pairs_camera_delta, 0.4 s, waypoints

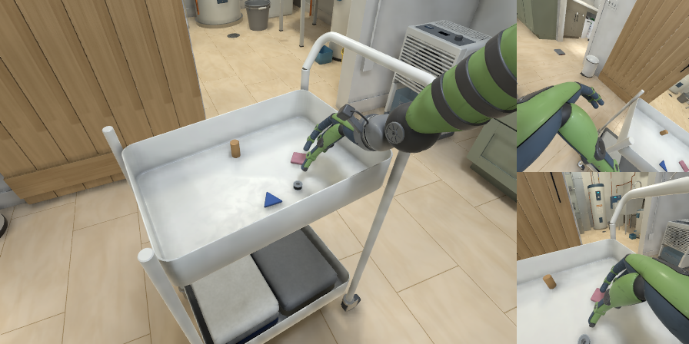R 111 -37 668, -55 51 66, 13 -72 68, 27, tips 16 11 146, 16 71 143, 6 34 75. L -211 133 238, 39 -6 92, 92 6 -38, 118, tips 15 27 141, 23 -110 144, 6 -110 144. Camera 1171, -5 -72 -69

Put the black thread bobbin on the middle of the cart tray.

R: position x=+7 y=+42 z=-35 rotation rx=-3.4 ry=-9.1 rz=-9.5 grip=-1 thumb thumb_x=-1 thumb_y=+1 thumb_z=+0 index index_x=+0 index_y=+0 index_z=+0 middle middle_x=+1 middle_y=+1 middle_z=+4 | L: rotation rx=+0.0 ry=-0.1 rz=+0.0
